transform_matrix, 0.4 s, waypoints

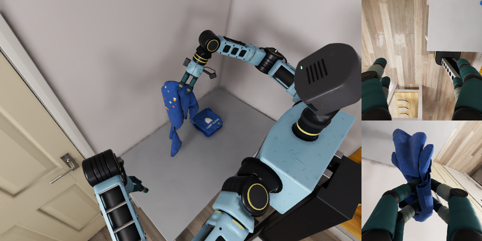R 529 1 571, 17 42 -89, -47 83 30, 3, tips 18 -6 132, 19 14 132, -19 18 131, -19 -2 130. L 328 467 519, 0 0 -100, 0 -100 0, 112, tips 19 66 131, 19 -66 131, -19 -66 131, -19 66 131. Base. Camera 52 480 1146, 47 -44 -76, -70 -72 -2
right matrix: -0.865 -0.472 0.173 0.529 -0.370 0.831 0.416 0.001 -0.340 0.295 -0.893 0.571; gripper: 0.003; thumb: 0.018 -0.006 0.132; index: 0.019 0.014 0.132; middle: -0.019 0.018 0.131; ring: -0.019 -0.002 0.130
left matrix: 1.000 0.000 -0.002 0.328 0.000 -1.000 -0.001 0.467 -0.002 0.001 -1.000 0.519; gripper: 0.112; thumb: 0.019 0.066 0.131; index: 0.019 -0.066 0.131; middle: -0.019 -0.066 0.131; ring: -0.019 0.066 0.131
base: 0.000 0.000 0.000

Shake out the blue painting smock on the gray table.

right matrix: -0.865 -0.472 0.174 0.529 -0.369 0.831 0.416 0.001 -0.341 0.296 -0.892 0.571; gripper: 0.000; thumb: 0.018 0.018 0.117; index: 0.019 -0.023 0.110; middle: -0.019 -0.013 0.114; ring: -0.019 0.025 0.110
left matrix: 1.000 0.000 -0.001 0.329 0.000 -1.000 0.000 0.467 -0.001 0.000 -1.000 0.519
